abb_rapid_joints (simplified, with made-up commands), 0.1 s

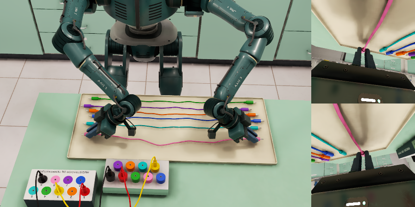R joints 93 0 -125 63 87 -100 -30, 526 -146 39, 2 -71 -70, 100 1 1, 11. L joints 94 41 -123 81 64 -92 -44, 519 429 38, 0 72 -70, -100 -2 -1, 12. Torso joints 342. Base. Camera 1361 128 1114, -68 -3 -74, -5 100 0
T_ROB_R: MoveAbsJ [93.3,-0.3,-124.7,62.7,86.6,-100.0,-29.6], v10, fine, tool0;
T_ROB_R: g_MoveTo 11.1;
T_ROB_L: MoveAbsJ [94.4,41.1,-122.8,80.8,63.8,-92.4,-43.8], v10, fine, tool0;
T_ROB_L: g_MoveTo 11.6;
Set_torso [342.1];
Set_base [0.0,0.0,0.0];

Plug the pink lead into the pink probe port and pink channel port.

T_ROB_R: MoveAbsJ [100.0,4.5,-120.7,69.0,90.1,-98.5,-28.5], v300, fine, tool0;
T_ROB_R: g_MoveTo 0.2;
T_ROB_L: MoveAbsJ [99.7,44.6,-118.2,84.7,68.4,-94.2,-45.5], v300, fine, tool0;
T_ROB_L: g_MoveTo 0.0;
Set_base [-0.1,0.1,0.0];
